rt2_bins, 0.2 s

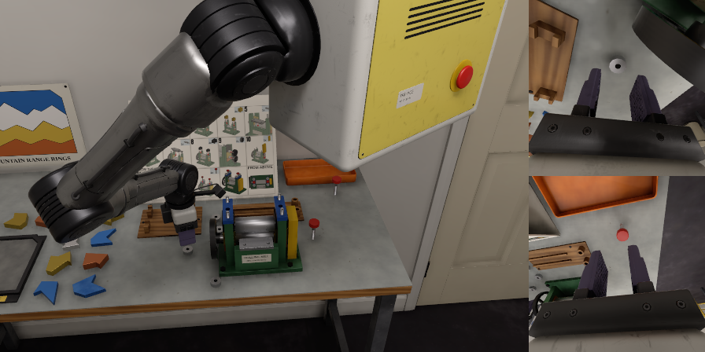R 369 -300 189, 0 0 -100, -52 -86 0, 30. L 378 188 67, 0 0 -100, -96 28 0, 40. Base. Camera -422 521 830, 66 -48 -57, -59 -81 -1

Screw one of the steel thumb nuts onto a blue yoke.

0 128 128 128 128 128 128 175 128 129 115 128 128 128 148 128 128 128
